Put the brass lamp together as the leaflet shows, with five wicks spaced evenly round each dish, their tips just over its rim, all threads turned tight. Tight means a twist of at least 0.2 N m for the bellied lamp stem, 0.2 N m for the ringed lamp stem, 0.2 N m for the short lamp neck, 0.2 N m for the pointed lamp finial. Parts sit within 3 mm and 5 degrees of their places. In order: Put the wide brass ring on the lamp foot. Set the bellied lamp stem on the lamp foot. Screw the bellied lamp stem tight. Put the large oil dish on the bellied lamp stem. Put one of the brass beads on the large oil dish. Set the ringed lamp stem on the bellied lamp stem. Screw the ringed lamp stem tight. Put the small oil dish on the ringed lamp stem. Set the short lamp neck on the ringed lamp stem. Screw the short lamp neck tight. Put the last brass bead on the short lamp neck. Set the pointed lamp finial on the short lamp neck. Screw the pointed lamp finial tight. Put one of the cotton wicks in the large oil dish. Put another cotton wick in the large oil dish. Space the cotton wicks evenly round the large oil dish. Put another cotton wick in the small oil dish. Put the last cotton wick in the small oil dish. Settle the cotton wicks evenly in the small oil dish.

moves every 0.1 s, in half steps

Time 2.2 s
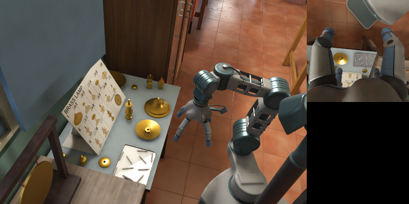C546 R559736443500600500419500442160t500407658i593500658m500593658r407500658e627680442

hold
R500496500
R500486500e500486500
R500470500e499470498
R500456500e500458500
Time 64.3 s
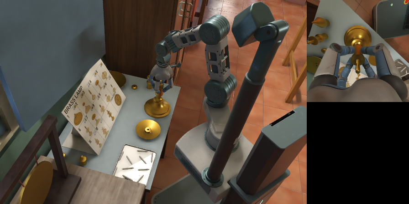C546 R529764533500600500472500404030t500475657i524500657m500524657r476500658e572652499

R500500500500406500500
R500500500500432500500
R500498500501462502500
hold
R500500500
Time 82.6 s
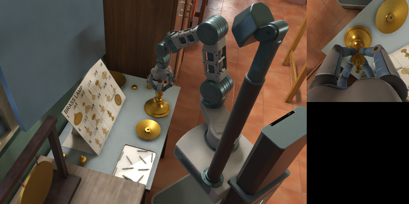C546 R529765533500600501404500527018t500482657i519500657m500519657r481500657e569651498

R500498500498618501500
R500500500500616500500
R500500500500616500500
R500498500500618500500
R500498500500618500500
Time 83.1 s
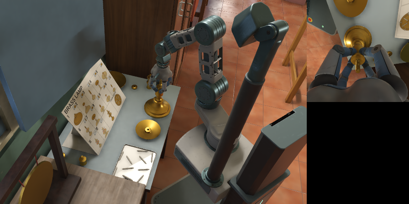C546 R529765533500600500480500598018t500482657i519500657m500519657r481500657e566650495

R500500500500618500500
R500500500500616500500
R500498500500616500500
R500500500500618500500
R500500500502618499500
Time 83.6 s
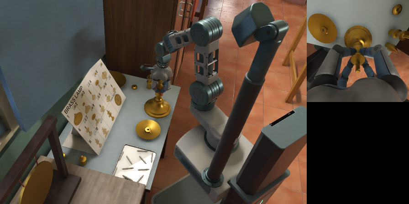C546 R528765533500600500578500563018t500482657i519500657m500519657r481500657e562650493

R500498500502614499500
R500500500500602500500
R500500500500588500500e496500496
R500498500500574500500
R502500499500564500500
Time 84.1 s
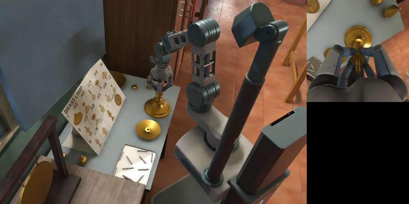C546 R528765533500600500598500480019t500482657i519500657m500519657r481500657e559650490

R502500499500550500500
R500500500500534500500
R500500500500518500500
R500500500502508499500
hold
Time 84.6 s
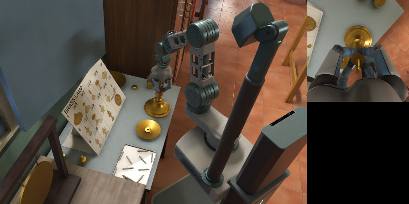C546 R528765533500600500590500456018t500482657i519500657m500519657r481500657e558650489

hold
Rt500511495i483500491m500483491r518500491
Rt500504498i494500497m500494497r506500497
Rt500499500i501500500m500501500r499500500
Rt500497500i503500500m500503500r497500500
Rt500495500i505500500m500505500r495500500
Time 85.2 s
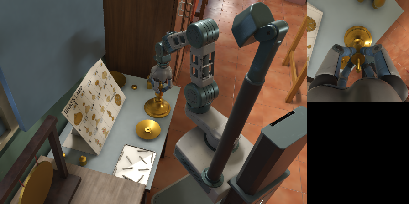C546 R528765533500600501589500455023t500479657i521500657m500521657r479500657e558650489

Rt500486500i514500500m500514500r486500500
Ri511500500m500511500r488500500
Rt500493500r492500500
hold
hold
hold
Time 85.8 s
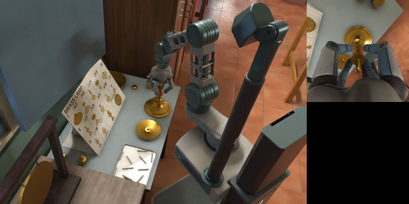C546 R528765533500600501589500454048t500467657i533500657m500533657r466500657e558650489

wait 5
R500496500
R502476499
R500452500498498501500
R498434505499488503500
R495430512499476503500
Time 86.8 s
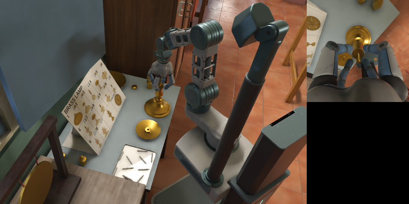C546 R528756533499600500591501458048t500467657i533500657m500533657r466500657e562648484

R487440520501456506500
R480454528504436507500
R476472537505416511500
R469488542508404512500
R466502544512400514500
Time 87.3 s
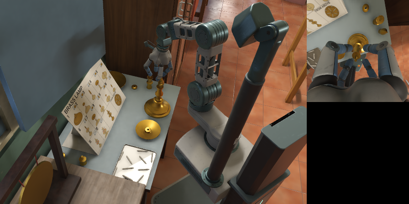C546 R523745541491600501598509520048t500467657i533500657m500533657r466500657e566648487

R462512541514400515500
R460524540516400514500
R455536540520400513500
R451550540522400514500
R446558540527400514500
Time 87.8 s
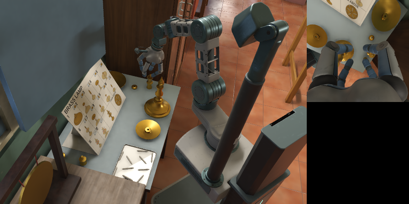C546 R510753552477597501539508592048t500467657i533500657m500533657r466500657e563652502

R445562543529402514500
R446564544531402514500
R448564548534404514500
R450566552538404513500
R452566557540406514500
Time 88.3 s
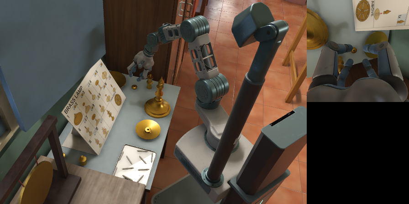C546 R496770564464593502452480585048t500467657i533500657m500533657r466500657e555665520

R452564561542406513500
R456562564544408512500
R456560560544416512500
R464552545536438509500
R476538528523462506500
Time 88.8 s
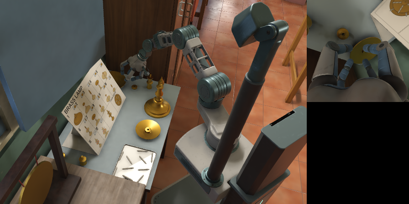C546 R484786579453588503413454516048t500467657i533500657m500533657r466500657e551685534

R488518512511482504500
R498506505
hold
R500500500
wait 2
Rt500503501i500500501m500500501r501500501
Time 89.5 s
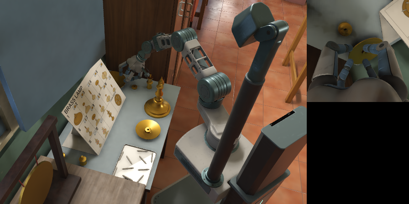C546 R482788581452587503413452507048t500467657i533500657m500533657r466500657e550688535

Rt500517502i497500504m500499504r505500503
Rt500539497i498500509m500498509r500500509
Rt500555485i493500509m500492509r506500508
Rt500546480i493500506r506500506
Rt500525485
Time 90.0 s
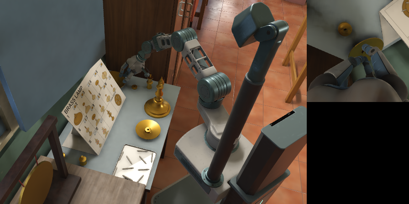C546 R482788581452587503413452507000t500520649i529500667m500531668r471500667e550688535

Rt500509493r505500500
Rt500505496i498500499m500494499r504500499
Rt500498501i494500494m500489493r508500493
Rt500491505i494500480m500488478r505500479
Rt500481509i493500464m500487462r504500465
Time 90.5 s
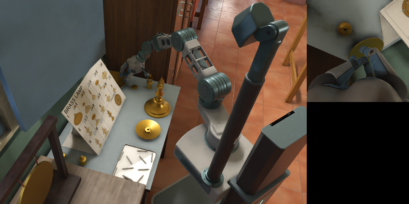C546 R482788581452587503413452507000t500519649i519500661m500528663r482500660e550688535

Rt500483507i500500464m500493461r498500464
Ri504500476m500494474r496500480
Rt500497500m500500487
Rt500495502i503500495m500501496r498500496
Rt500496502m500500496r499500496
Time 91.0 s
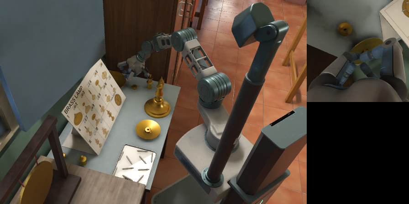C546 R482788581452587503413452507001t500502656i520500626m500522626r479500628e550688535

Rt500490501m500500498
Rt500490501
Rt500490500
Rt500493500m500499500
hold
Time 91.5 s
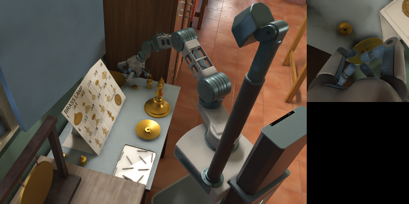C546 R482788581452587503413452507014t500488657i521500624m500521625r479500625e550688535

hold
hold
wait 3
R500518500502500504500
R500534500503500510500
R500542500502500513500
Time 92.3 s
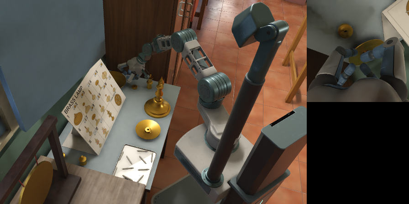C546 R482792581449586504414449507015t500487657i521500624m500521625r479500625e550691536

R496538500501500511500
R485526501501500506500
R476512501
R471504501
R472500503499502498500
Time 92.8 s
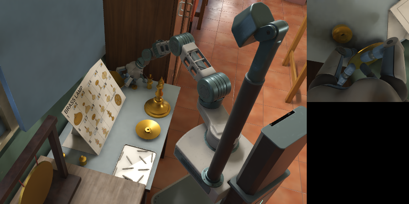C546 R478798581445583504417445506017t500485658i521500624m500521625r479500625e549697538

R475498503499500494500t500503499
R474498502500500491500t500504498
R474500502500500491500t500505498
R474500502500500491500t500505498
R475498503500500491500
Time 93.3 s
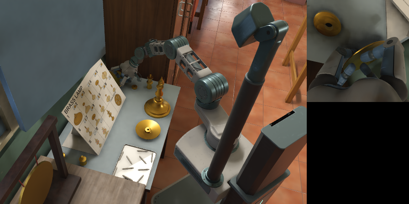C546 R471798582451587504413451507014t500488657i521500624m500521625r479500625e542701536

R477498503500500491500t500502500
R485498501t500499500
R494498501501500497500t500497501
Rt500497500
R500498500t500498500
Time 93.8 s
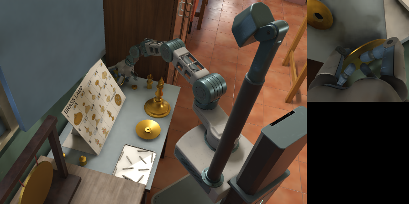C546 R468798582455589504411454507017t500485658i521500624m500521625r479500625e539704535

Rt500500499
Rt500503499
Rt500506498
Rt500508498
Rt500508498
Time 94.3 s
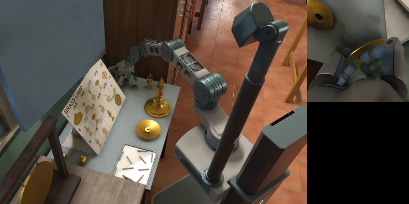C546 R468798582455589504411454507014t500487657i521500624m500521625r479500625e539703535

Rt500506499
Rt500503499
Rt500499500
Rt500511500
Rt500513500
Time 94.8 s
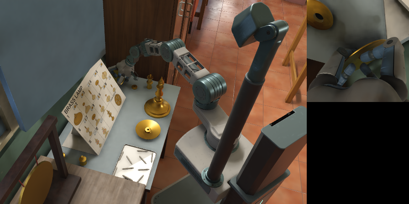C546 R468798582455589504411455507012t500490659i521500624m500521625r479500625e539703535

Rt500513499
Rt500510497
R500500500t500508497
Ri500500501
Rt500509496r500500501
hold
Rt500510495
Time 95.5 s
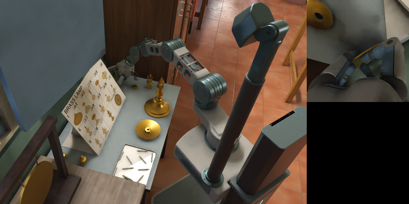C546 R468798582454589504411454507006t500495661i521500624m500521625r479500624e539703535

R500496500i500500502
R502482499t500510494
R511464499t500511494
R531450500499502503500r500500501
R550442502501502506500t500512493
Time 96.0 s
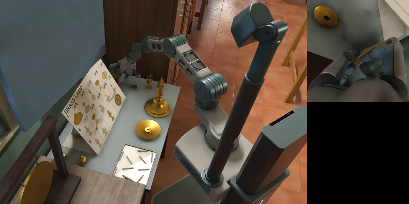C546 R472791582454589504412454508009t500492662i521500625m500521625r480500624e541697534

R565444501500502509500t500515492
R571444499500500509500t500517490
R571446494497500508500t500518490r499500501
R569446491497498508500t500518489
R565448483499494507500t500519489
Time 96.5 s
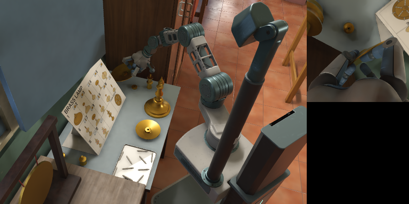C546 R490778580449586504415449508008t500494661i520500625m500521625r480500624e557680534

R560448477499492507500t500520488i501500500
R554448469497490508500t500521487
R550450462496488506500t500522486i501500500e558462482
R544450454498484505500t500523485
R541450447498480505500t500523485
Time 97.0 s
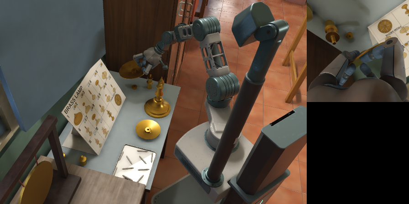C546 R504765571445584497416445499006t500496660i521500624m500521625r480500624e571669529

R536450442497480504500t500523484
R536452442497480504500t500524484
R539454443496478506500
R542456446497478508500t500524484i501500502
R548460447495478509500r498500503
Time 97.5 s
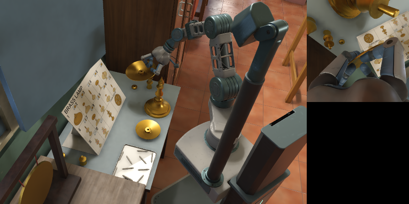C546 R514754555444582486420442485005t500497659i520500623m500521625r480500623e581660521

R553464449496476511500t500525483
R557470454495476513500t500525483i501500503
R561474456494476514500t500526482
R566476456495478516500t500526482
R563478460497478517500t500527482i502500503r498500504
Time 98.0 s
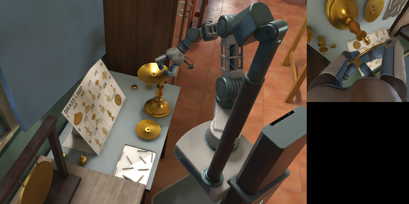C546 R530748543440575471431433471005t500497659i520500623m500521625r480500624e594657517

R554480464496480515500t500527481i502500504
R540486473497484513500t500528481
R526500485t500528480
R513508491497496504500t500529480
R504506496t500529479r497500504
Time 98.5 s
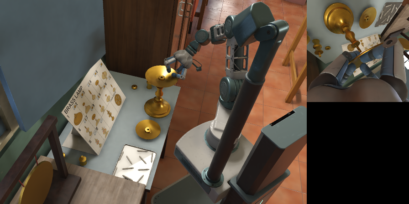C546 R538747538438570465439429465005t500497659i520500624m500521625r480500624e601657518

hold
Ri503500504
hold
Rt500530478i503500505
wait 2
R500498500
R498500501501500502500t500530477
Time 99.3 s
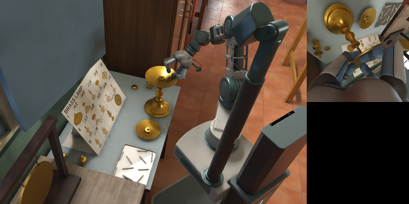C546 R538747538438571465439429465004t500497659i520500624m500521625r480500624e601658518

R496502502502500504500r497500505
R497504499r496500505
R500508500t500530477i504500506
R502508499
R502506499
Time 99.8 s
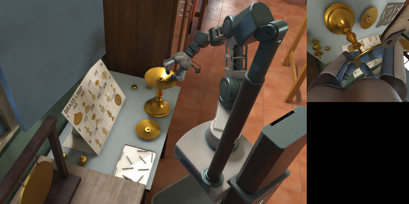C546 R537750538438570466439429464004t500497659i520500624m500521625r480500624e600658519

R500506500
R501508502
R500508500
R502506499
R502506499t500531476i505500507
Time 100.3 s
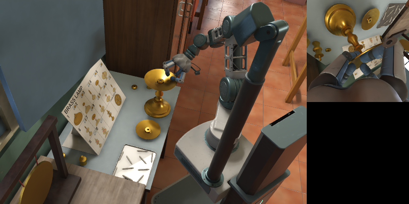C546 R537753538438570466439429464004t500497659i520500624m500521625r480500624e600659521

R503508501
R502508499
R502506499r495500506
R500506500
R500506500
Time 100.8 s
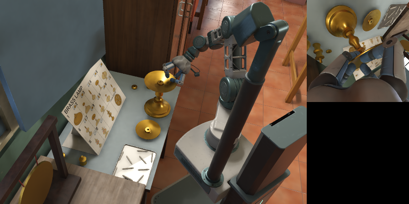C546 R537756538438570466439429464004t500497659i520500624m500521625r480500624e600661522

R500506500
R502508499i506500508
R502508499
R502508499
R502506499
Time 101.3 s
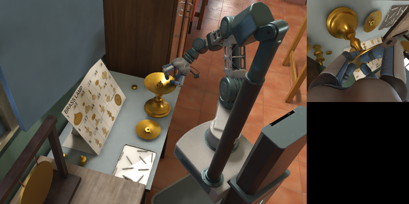C546 R537759538438570466439429464004t500497659i520500624m500521625r480500624e599662524

R500506500
R500506500
R500508500r494500507
hold
Ri507500509
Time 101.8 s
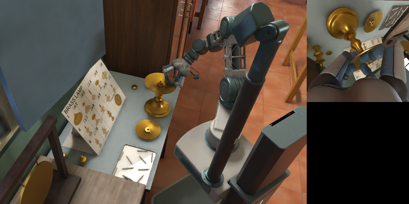C546 R537760538437570465440428464003t500499658i520500623m500521625r480500623e599663525

R500500500i507500510
hold
Rt500529477r494500508
Rt500529478
Ri507500511
Ri508500511r494500509
Rt500497498
Rt500491501
Rt500491500i507500510
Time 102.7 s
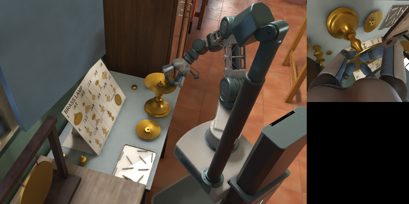C546 R537760538437570465440428464008t500493658i522500627m500521625r478500627e599663525

Rt500491500i505500506r496500504
Rt500490500i504499504r497499502
Rt500487503i503499504r497499502
hold
hold
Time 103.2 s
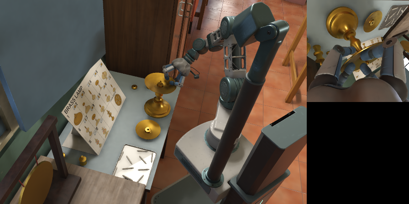C546 R537759538437570465440428464025t500477660i522500629m500521625r477500629e599662525

hold
hold
R512502507
R526496516
R538490523t500502500
R540486523499500498500i502500502
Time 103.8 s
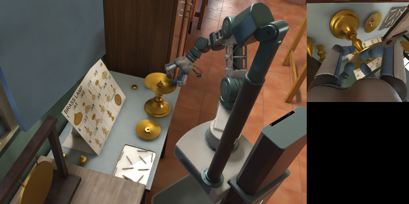C546 R541758541437570465440429465026t500476661i524500631m500521625r475500630e602663525

R531476518505500491500
R522468514509500482500
R512472505509498482500t500498499
Rt500495498
R498498501501500497500t500494498
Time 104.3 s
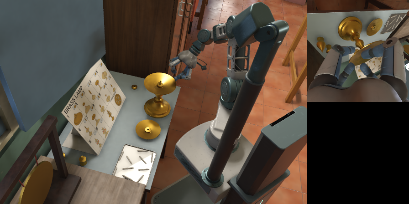C546 R547752543445578469433437461026t500475660i525500632m500521625r475500630e603658518

Rt500495498
hold
R500498500501500497500t500498499
R500488500505500491500
R499482498507500488500
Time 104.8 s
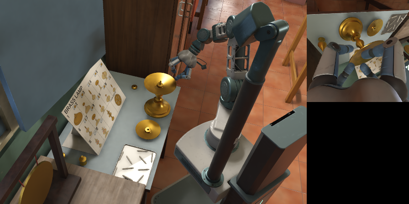C546 R547751544448580470431440460032t500470658i525500632m500521625r475500630e602656516

R498488496505500491500
R500496500
hold
hold
Rt500499501i501500502m500501502r499500502
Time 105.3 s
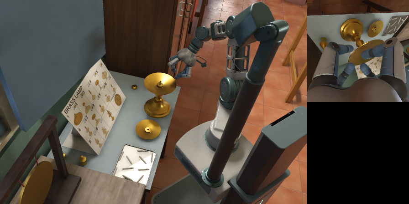C546 R546750543451582472428443459032t500470658i525500632m500521625r475500630e601655514

Rt500488504i511500512m500510515r490500513
Rt500471505i534500524m500534531r467500526
Rt500456503i556500523m500559531r445500525
Rt500457498i551500513m500560517r449500514
Rt500469495r462500502
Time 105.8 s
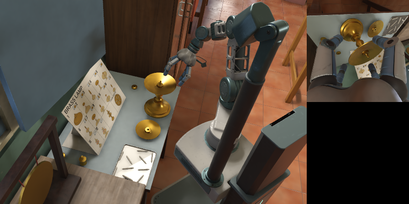C546 R546750543451582472428443459130t500424663i575500660m500574660r425500660e601655514

Rt500482495r481500498
Ri510500498m500508498r492500498
hold
R496496502502498499500t500508499i494500499m500493499r508500499
R489484505504496498500t500512500i489500500m500489500r511500500
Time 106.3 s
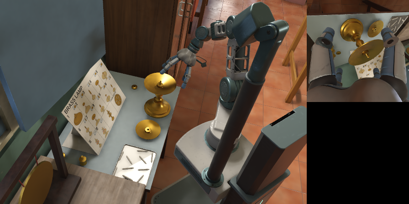C546 R546750544451583472429444458160t500409658i591500658m500591658r409500658e601655513

R476474514506494495500t500511500i489500500m500489500r511500500
R450474529513488487500t500511500i490500500m500489500r511500500
R426480545520482481500t500511499i490500499m500490499r511500499
R410486553523480480500t500511499i490500499m500490499r511500499
R408488557525480479500t500511500i490500500m500489500r511500500
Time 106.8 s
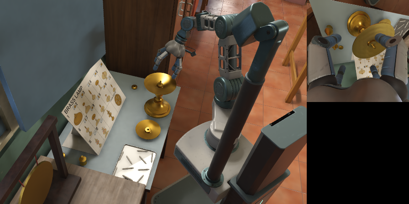C546 R532744553465591478429459443125t500429657i572500658m500573657r428500657e588656515

R407492559523480480500t500513500i488500500m500488500r512500500
R407498559522480480500t500513500i488500500m500488500r513500500
R408510557521480479500t500512500i489500500m500488500r512500500
R410522549521480479500t500512500i488500500m500488500r512500500
R410538540518478478500t500512500i488500500m500488500r512500500
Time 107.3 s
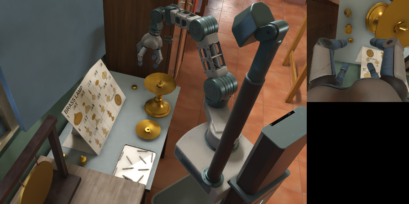C546 R509745568486599491436484425088t500449657i556500658m500555658r445500657e563665522

R418554529516480479500t500512500i488500500m500488500r512500500
R436574518514486482500t500512500i488500500m500488500r512500500
R458586510510490488500t500510500i488500500m500488500r512500500
R480598505506494495500t500505500i488500500m500488500r511500500
R496606504t500503500i494500500m500494500r505500500
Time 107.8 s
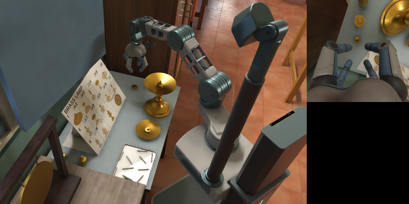C546 R494765573500600499445499416053t500466657i538500658m500537658r463500658e543680524

R501610502i498500499m500498499
R502602499t500507498i491500497m500492497r509500497
R502580499t500501499i497500499m500497499r502500499
R502552499t500499501i500500501m500500501r500500501
R503526501t500497501
